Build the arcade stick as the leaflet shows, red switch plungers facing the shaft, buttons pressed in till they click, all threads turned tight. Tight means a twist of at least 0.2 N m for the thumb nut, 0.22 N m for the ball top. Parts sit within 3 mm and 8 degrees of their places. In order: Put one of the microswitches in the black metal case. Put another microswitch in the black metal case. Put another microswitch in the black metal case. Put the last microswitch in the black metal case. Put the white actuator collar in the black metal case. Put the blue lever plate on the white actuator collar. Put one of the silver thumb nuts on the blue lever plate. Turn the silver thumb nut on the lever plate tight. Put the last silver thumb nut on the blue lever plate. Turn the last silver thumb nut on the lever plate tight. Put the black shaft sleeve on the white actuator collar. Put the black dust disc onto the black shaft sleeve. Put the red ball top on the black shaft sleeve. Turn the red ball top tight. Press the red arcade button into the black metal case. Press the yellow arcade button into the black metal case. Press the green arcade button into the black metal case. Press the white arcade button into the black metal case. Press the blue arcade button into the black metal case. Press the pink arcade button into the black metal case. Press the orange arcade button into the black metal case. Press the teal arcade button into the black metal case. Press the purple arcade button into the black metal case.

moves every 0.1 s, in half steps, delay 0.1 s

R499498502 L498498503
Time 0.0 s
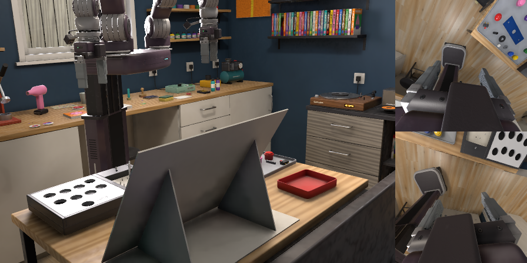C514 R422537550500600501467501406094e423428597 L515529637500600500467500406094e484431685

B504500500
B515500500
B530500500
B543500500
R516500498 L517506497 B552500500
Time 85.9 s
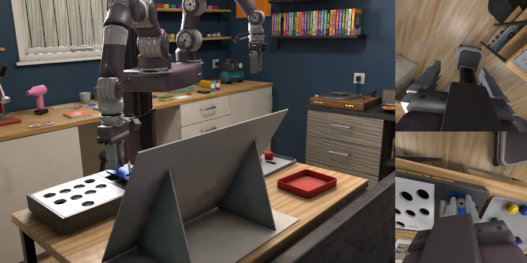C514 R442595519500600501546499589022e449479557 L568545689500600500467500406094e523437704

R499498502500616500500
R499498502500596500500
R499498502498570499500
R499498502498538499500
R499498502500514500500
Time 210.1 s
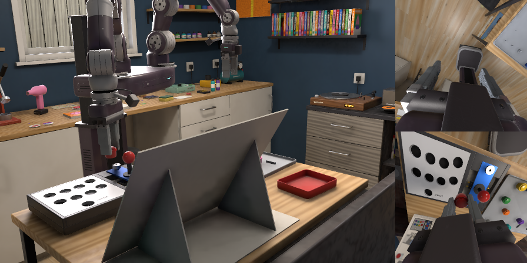C514 R443576493501600500528499596032e437465540 L536545656499600500463500407094e492437673

R472564488
R489552496
R496534500
R498518503
hold
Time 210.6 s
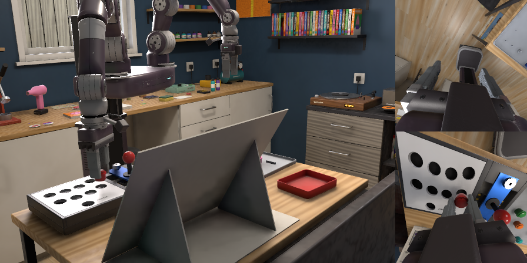C514 R438590490500600500528500596032e434477533 L536545656500600500463500407094e492437674

R499500502
hold
hold
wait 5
R500510504
R500522504500498500500
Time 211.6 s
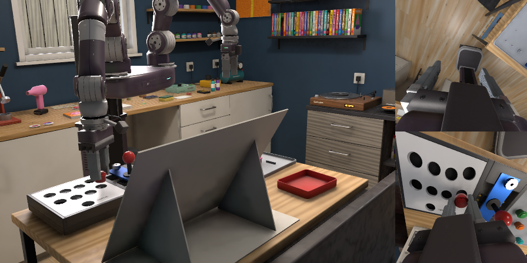C514 R438590490500600500528500596032e434477533 L536545656500600500463500407094e492437673

R498524503
R499520502
R499518502
R501516503
hold
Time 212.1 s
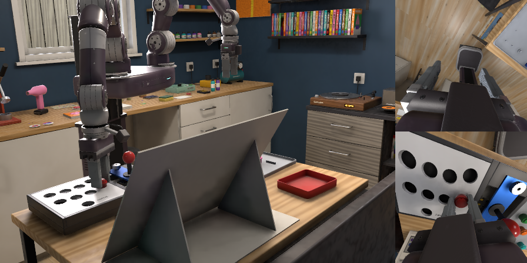C514 R438596490500600500527500596032e434482531 L536545656500600500463500407094e492437673

R499502502
hold
hold
R499498502
R499494502500500500510
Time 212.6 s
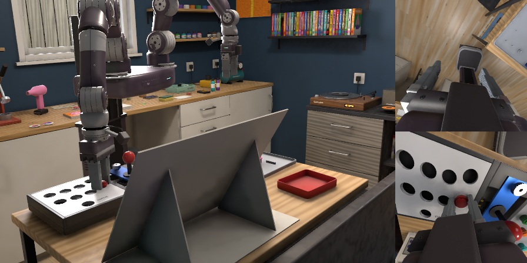C514 R438597490500600500527500596032e434483530 L536545656500600500463500407094e492437673

R499494502500500500507
hold
hold
R500496504500500500461
hold
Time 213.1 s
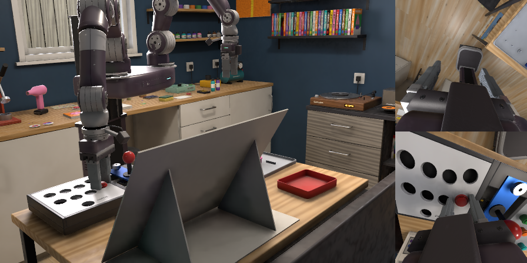C514 R438597490500600500527500596032e434482531 L536545656500600500463500407094e492437673

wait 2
R499498502
R499502502
R499508502
R499512502
R499516502
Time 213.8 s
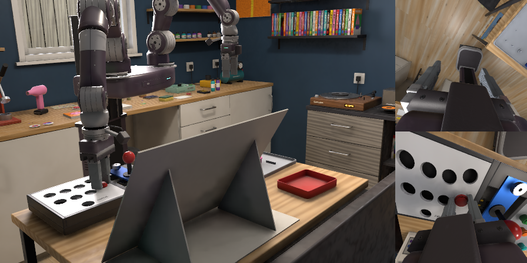C514 R438597490500600500527500596032e434483530 L536545656500600500463500407094e492437673

hold
R499512502
R499502502
R499492502
R499490502
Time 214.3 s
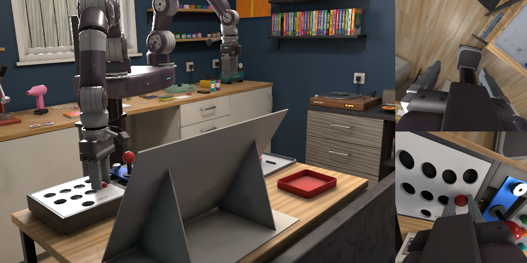C514 R438597490500600501527499596032e434483530 L536545656500600500463500407094e492437673

hold
hold
R499490502498500499510
R499490502498500499507
hold
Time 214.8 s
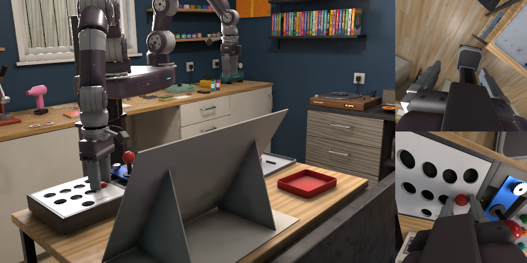C514 R438596490500600500527500596042e434482531 L536545656500600500463500407094e492437674

hold
hold
hold
hold
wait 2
R500474504
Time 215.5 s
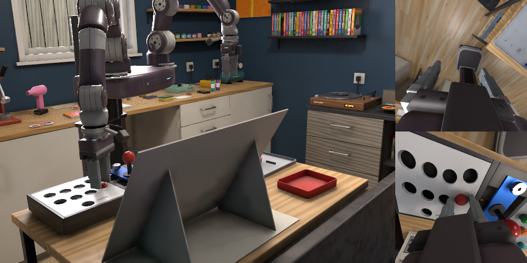C514 R438596490500600500527500596039e434482531 L536545656500600500463500407094e492437673

R501448505500498500503
R507424516500494500500
R517414531500490500500
R536422554500486500500
R551438575502484501505
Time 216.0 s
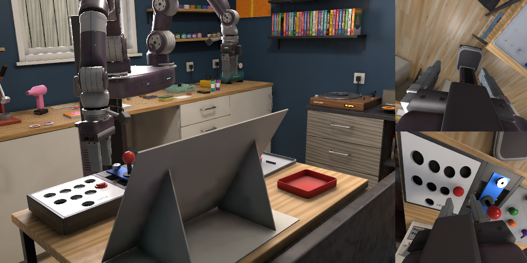C514 R440583493500600499523501597042e434470537 L536545656500600501463500407094e492437673

R562462595502484501500
R569482604503486499500
R567500603503486499500
R563508598503486499500
R565518599501484498500
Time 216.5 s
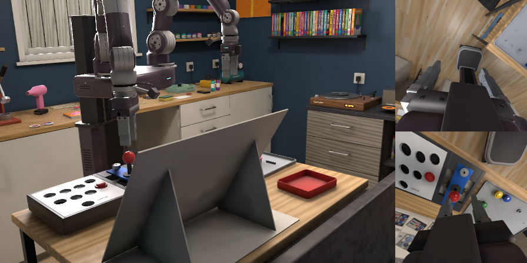C514 R455574516499600499510501600047e443458552 L536545656500600501463500407094e492437673

R569528604501484498500
R567542603503484499500
R561554594504486498500
R543566572502488497500
R528572547501492498500
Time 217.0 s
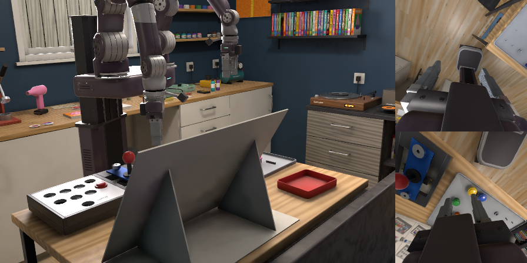C514 R472583541499600500496500600047e457460560 L536545656500600500463500407094e492437673

R514566524501496498500
R506552510
R500532504
R498516503
R498506503
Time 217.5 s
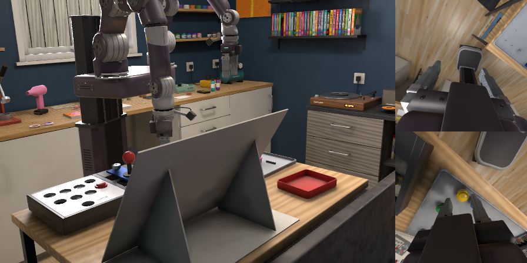C514 R476598547500600500493500600047e466472558 L536545656500600500463500407094e492437673

hold
hold
hold
R500508504
R498520508
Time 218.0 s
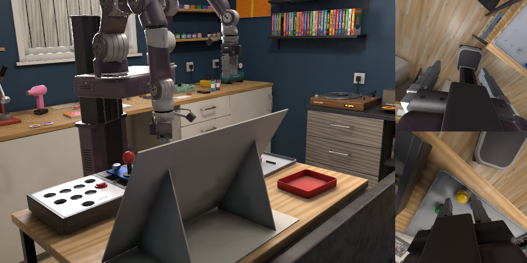C514 R476599547500600500493500600047e466473557 L536545656499600500463500407094e492437673

R499524506e502526501 Le501500498
R498522503e500522500
R499512502e500512500
R499504502e500504500
hold
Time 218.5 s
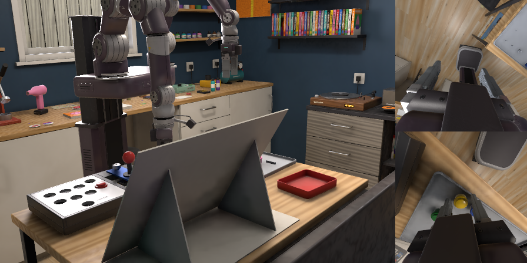C514 R476604548500600500493500600047e467478557 L536545656500600500463500407094e492437674

R497498501500500500460
R497498501500500500460
R499498502500500500465
hold
hold
hold
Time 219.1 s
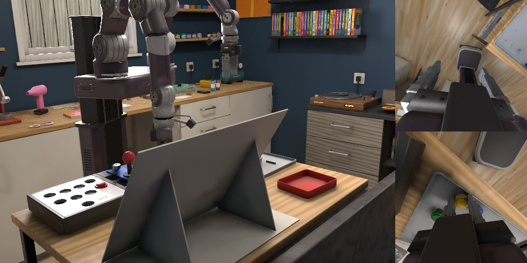C514 R476604548500600500493500600032e467478557 L536545656500600500463500407094e492437674

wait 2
R497474501
R497448501
R494418494500494500500
R486402485500488500500
R472398460500484500500
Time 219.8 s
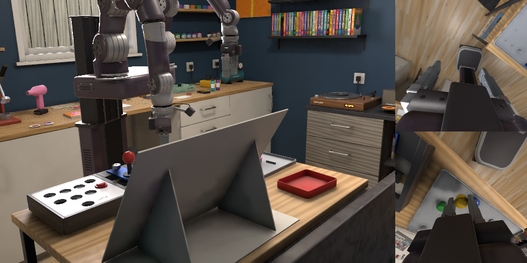C514 R475592547501600500490500599032e463470560 L536545656499600500463500407094e492437674

R458408438501480503500
R443426415501480503500
R434444400501480503500
R429458393499478502500
R427470392498478503500
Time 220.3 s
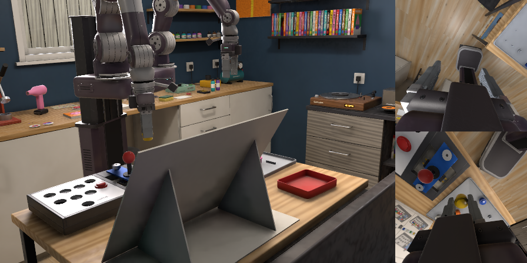C514 R463572527501600501472500596032e448455560 L536545656499600500463500407094e492437674

R426480389498480503500
R425488388498480503500
R425500388498478503500
R427512392496478502500
R433532402497480501500
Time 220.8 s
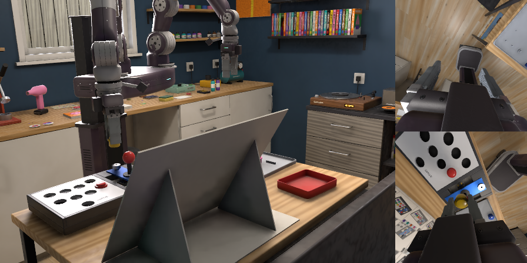C514 R445570498500600501454499589032e437460546 L536545656500600500463500407094e492437674

R442550414497482501500
R457568440497486501500
R471576462497492501500
R487568483497496501500
R494552494
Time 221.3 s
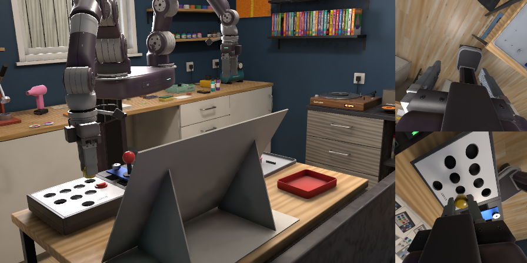C514 R434586481500600501444499583032e431478531 L536545655500600500463500407094e492437674

R499532502
R498516503497500501500
hold
R499500502
hold
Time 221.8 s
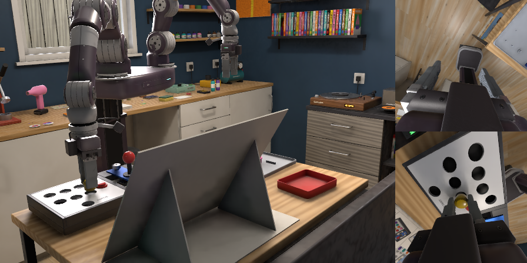C514 R433592481500600500444500583032e431484528 L536545656500600500463500407094e492437674

hold
R499508502
R499520502
R499524502
R498520503
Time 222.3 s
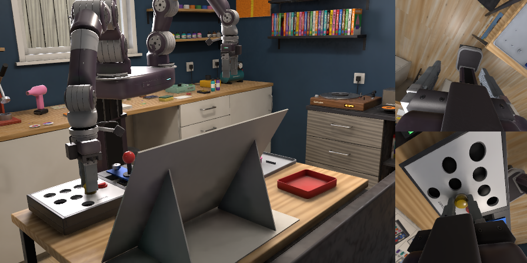C514 R433595481500600500444500583032e431486528 L536545656500600500463500407094e492437674

R498512503
hold
hold
hold
R499498502
R499494502500500500510
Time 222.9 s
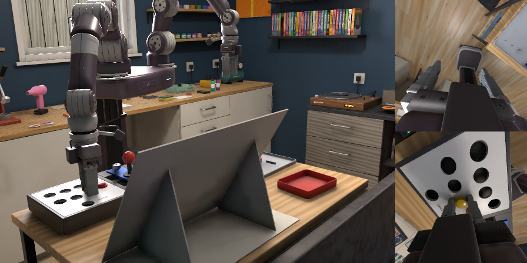C514 R433597481500600500444500583032e431488527 L536545656500600500463500407094e492437674

R499494502500500500507
hold
R500496504
R500496504498500499461
hold
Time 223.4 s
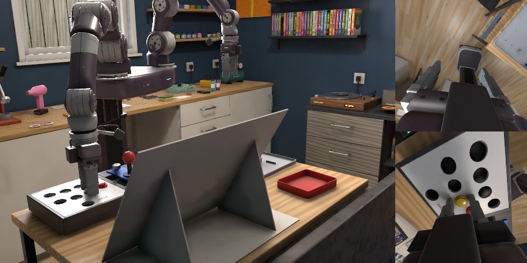C514 R433597481500600500444500583032e431488527 L536545656500600500463500407094e492437674

R499498502500500500500
hold
hold
R499502502
R499508502
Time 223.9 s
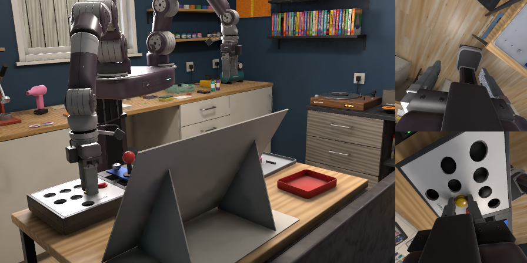C514 R433597481500600500444500583032e431487527 L536545656500600500463500407094e492437674

R499512502
R499516502
hold
R499514502
R499502502
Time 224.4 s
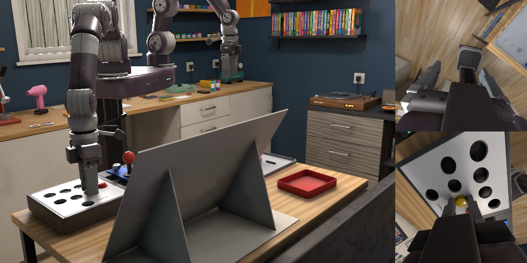C514 R433597481500600500444500583032e431488527 L536545656500600500463500407094e492437674

R499492502
R499490502
hold
hold
R499490502500500500510
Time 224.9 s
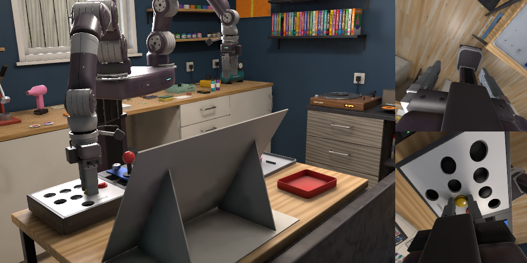C514 R433597481500600500444500583032e431487527 L536545655500600501463500407094e492437674

R499490502500500500507
hold
hold
hold
hold
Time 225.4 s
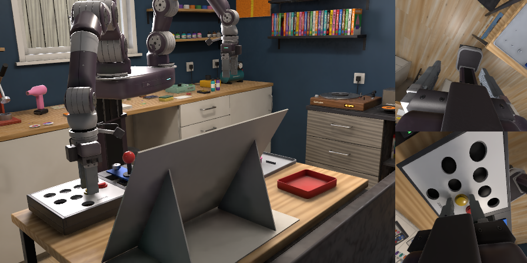C514 R433596481500600500444500583039e431487527 L536545656500600500463500407094e492437674

hold
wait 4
R500498504
hold
hold
hold
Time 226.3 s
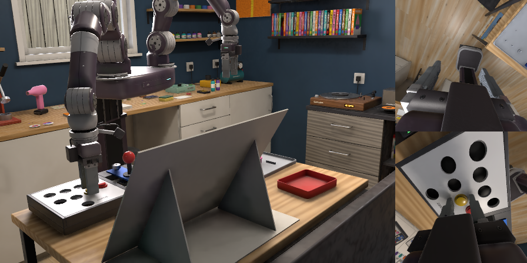C514 R433596481500600501444500583039e431487527 L536545656500600500463500407094e492437674

R500474504
R503448507500500500503
R516424516
R530414532
R552420554500500500500
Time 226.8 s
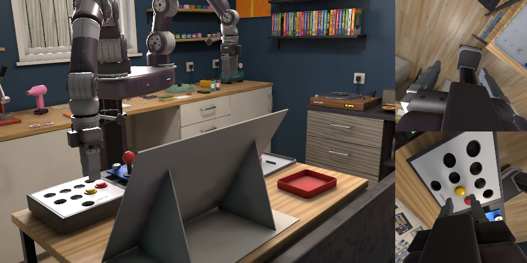C514 R436585483500600500444500583042e432479530 L536545656500600501463500407094e492437674

R571438572500500500505
R585460583
R591476589
R594490593
R594502593
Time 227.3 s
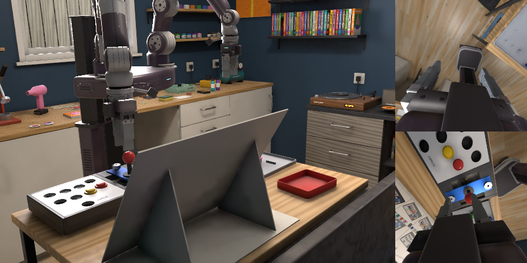C514 R456573502499600499444500583047e442463544 L536545656500600501463500407094e492437674

R593514595
R592526592
R584544585502500497500
R574562574
R553574555
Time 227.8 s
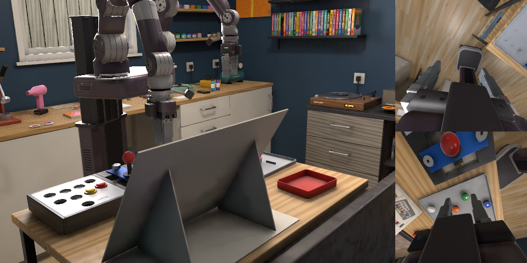C514 R479580525499600499444500583047e457462554 L536545656500600500463500407094e492437674

R534578537
R517570519
R506554510
R501534503
R499516502
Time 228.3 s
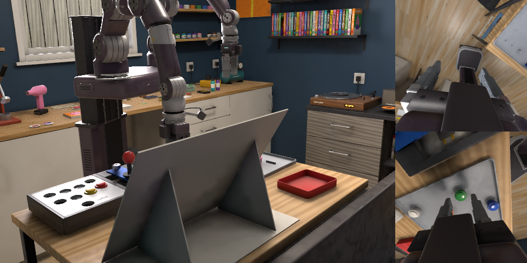C514 R485598531499600500444499583047e467475552 L536545656500600500463500407094e492437674

R499506502
hold
hold
hold
R499508502
R499520502
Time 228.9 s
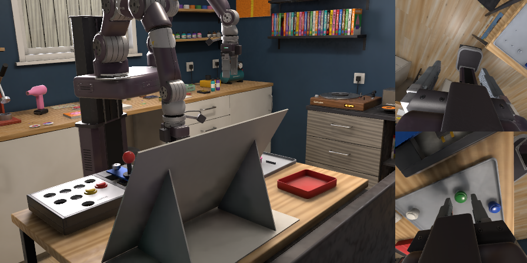C514 R486599531500600500444500583047e468477552 L536545656500600500463500407094e492437674

R499524502
R499522502
R499512502
hold
hold
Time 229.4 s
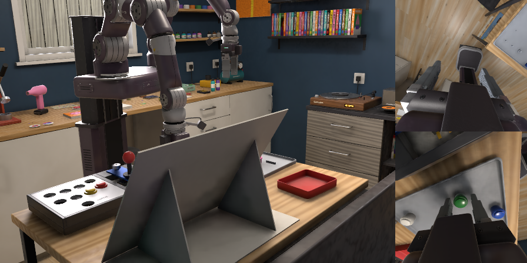C514 R486605531500600500444500583047e469482550 L536545656500600500463500407094e492437674

R499498502500500500460
R499498502500500500460
R499498502500500500468
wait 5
R498498499
hold
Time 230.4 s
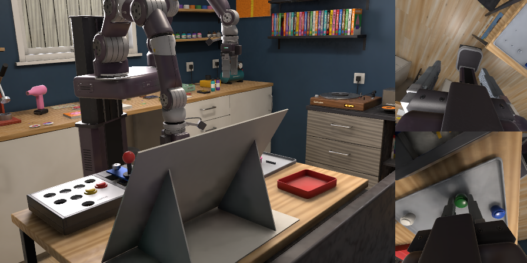C514 R486604531500600500444500583032e469482550 L536545656500600500463500407094e492437674

hold
hold
R497474501
R494446499
R485420491
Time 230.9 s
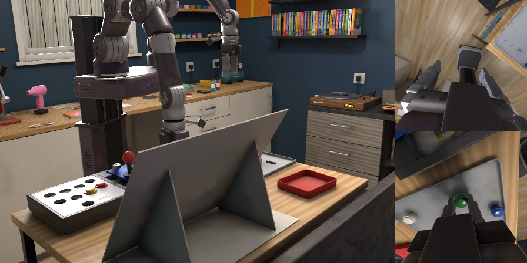C514 R485601531500600500444500583032e468480551 L536545656499600500463500407094e492437674

R476404479
R456400460
R439408443
R423426429
R414444421
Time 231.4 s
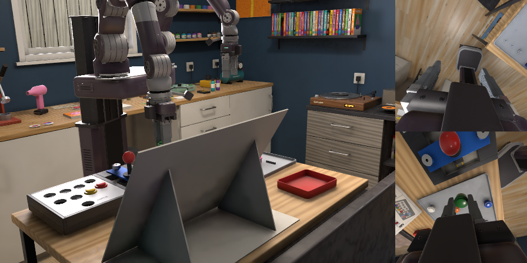C514 R475578521501600500444501583032e456463553 L536545656499600500463500407094e492437674

R408460415
R408472413
R406484412
R403492412
R403502412
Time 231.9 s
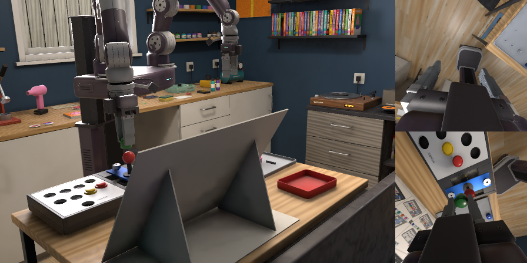C514 R452570498501600501444500583032e442461545 L536545656499600500463500407094e492437674

R405512413
R411530419
R420548427
R439564445496500502500
R459570467
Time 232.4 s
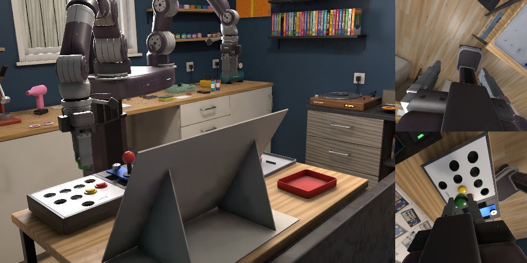C514 R431578477501600501444499583032e429474531 L536545655500600500463500407094e492437674

R479564485
R491550495
R497532501
R499516502
hold
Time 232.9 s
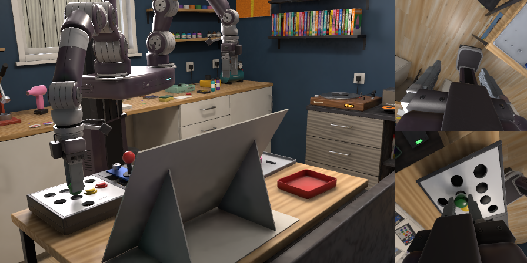C514 R427592474500600500444500583032e427487526 L536545656500600500463500407094e492437674

R499500502
hold
hold
R499510502
R499520502
R498524503
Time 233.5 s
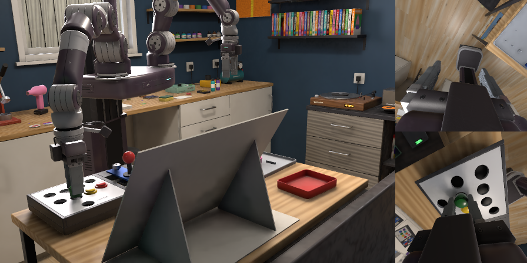C514 R427594474500600500444500583032e427489525 L536545656500600500463500407094e492437674

R499520502
R499512502
hold
hold
hold
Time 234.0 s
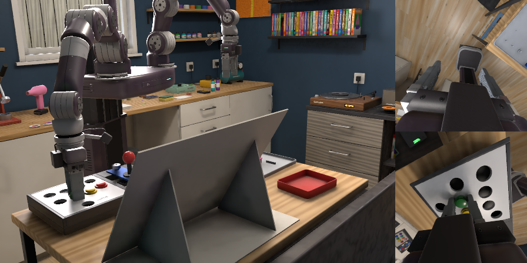C514 R427597474500600500444500583032e427492524 L536545656500600500463500407094e492437674

R499498502
R499494502500500500510
R499494502500500500507
hold
R500496504
hold
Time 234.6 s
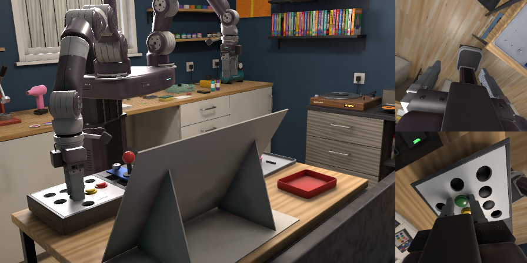C514 R427597473500600501444500583039e427492524 L536545656500600500463500407094e492437674

R501496503500500500461
R499498502
hold
hold
R498500503
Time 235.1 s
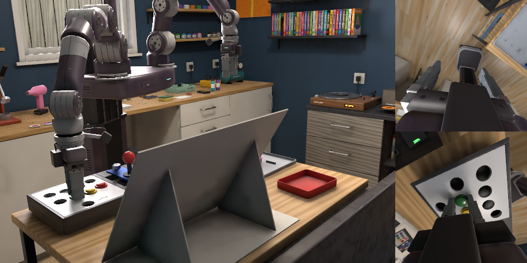C514 R427597474500600501444500583032e427492524 L536545656500600500463500407094e492437674

R501504503
R501510503
R501514503
R498516503
R499516502500500500500
R499508502
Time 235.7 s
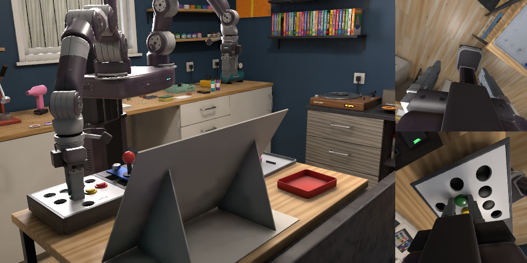C514 R427597474500600500444500583032e427493524 L536545656500600500463500407094e492437674

R499498502
R499492502
R499490502
hold
hold
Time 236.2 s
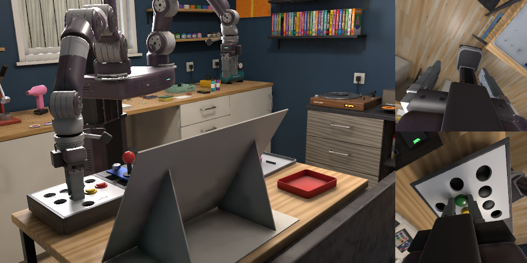C514 R427597474500600500444500583032e427492524 L536545655500600501463500407094e492437674

R499490502500500500510
R499490502500500500507
hold
hold
hold
